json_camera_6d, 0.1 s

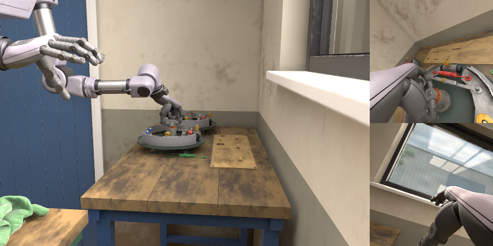R -213 -96 692, 72 62 31, 69 -62 -37, 96, tips 15 -12 123, 26 105 124, 5 106 125, -16 106 122, -40 102 103. L -52 11 1317, -2 98 20, -70 13 -70, 11, tips 15 -27 108, 22 -63 109, 5 -44 71, -11 -40 63, -27 -38 57. Base. Camera 346, 0 -98 -19
{"right": {"position": [-0.213, -0.096, 0.692], "rotation": [0.040, -0.478, 0.877, 0.691, -0.621, -0.370], "gripper": 0.096, "thumb": [0.015, -0.012, 0.123], "index": [0.026, 0.105, 0.124], "middle": [0.005, 0.106, 0.125], "ring": [-0.016, 0.106, 0.122], "little": [-0.040, 0.102, 0.103]}, "left": {"position": [-0.052, 0.011, 1.317], "rotation": [0.713, 0.153, -0.685, -0.701, 0.130, -0.701], "gripper": 0.011, "thumb": [0.015, -0.027, 0.108], "index": [0.022, -0.063, 0.109], "middle": [0.005, -0.044, 0.071], "ring": [-0.011, -0.040, 0.063], "little": [-0.027, -0.038, 0.057]}, "base": [0.000, 0.000, 0.000]}

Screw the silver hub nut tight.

{"right": {"position": [-0.213, -0.096, 0.692], "rotation": [0.041, -0.478, 0.877, 0.690, -0.621, -0.371], "gripper": 0.096, "thumb": [0.015, -0.012, 0.123], "index": [0.026, 0.105, 0.124], "middle": [0.005, 0.106, 0.125], "ring": [-0.016, 0.106, 0.122], "little": [-0.040, 0.102, 0.103]}, "left": {"position": [-0.050, 0.011, 1.317], "rotation": [0.317, 0.187, -0.930, -0.949, 0.058, -0.311], "gripper": 0.000, "thumb": [0.017, -0.043, 0.102], "index": [0.020, -0.046, 0.101], "middle": [0.005, -0.044, 0.068], "ring": [-0.011, -0.040, 0.060], "little": [-0.027, -0.038, 0.056]}, "base": [0.000, 0.000, 0.000]}
